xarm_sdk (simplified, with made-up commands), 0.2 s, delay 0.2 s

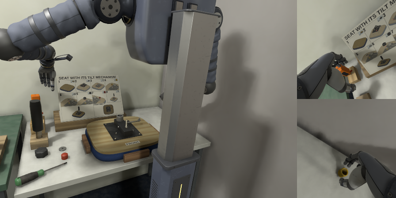R 377 -377 35, 0 0 -100, -9 -100 0, 43, tips 15 18 124, 24 76 125, 6 76 125, -10 40 66, -21 40 59. L 528 396 293, -1 0 -100, -100 -6 1, 72, tips 15 -3 125, 21 -90 126, 4 -90 126, -12 -90 121, -28 -92 108. Base. Camera -580 408 589, 82 -47 -31, -47 -88 8
right.set_servo_cartesian([376.7, -377.3, 35.2, -180.0, 0.2, -5.4])
right.set_gripper_position(384)
right.move_thumb(14.9, 17.7, 124.4)
right.move_index(24.2, 76.2, 125.3)
right.move_middle(5.9, 75.9, 125.4)
right.move_ring(-10.2, 40.1, 65.9)
right.move_little(-21.4, 39.5, 59.2)
left.set_servo_cartesian([528.1, 395.8, 292.9, 179.7, -0.1, -86.7])
left.set_gripper_position(637)
left.move_thumb(15.4, -3.2, 124.5)
left.move_index(21.1, -90.1, 125.9)
left.move_middle(4.4, -90.2, 125.8)
left.move_ring(-12.5, -90.2, 121.4)
left.move_little(-27.8, -92.3, 108.1)
base.move(0.0, 0.0, 0.0)

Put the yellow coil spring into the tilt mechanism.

right.set_servo_cartesian([376.0, -377.1, 25.4, -180.0, 0.1, -5.5])
right.move_thumb(15.1, 17.8, 124.4)
right.move_index(24.1, 75.9, 125.3)
right.move_middle(5.9, 75.7, 125.4)
right.move_ring(-10.3, 40.0, 65.9)
right.move_little(-21.0, 39.5, 59.2)
left.set_servo_cartesian([528.2, 395.9, 292.8, 179.7, -0.1, -86.7])
left.set_gripper_position(642)
left.move_thumb(15.4, -3.3, 124.5)
left.move_index(21.0, -90.9, 125.8)
left.move_middle(4.5, -90.5, 125.7)
left.move_ring(-12.4, -89.5, 121.3)
left.move_little(-27.7, -92.5, 108.4)
base.move(-0.1, 0.0, 0.0)
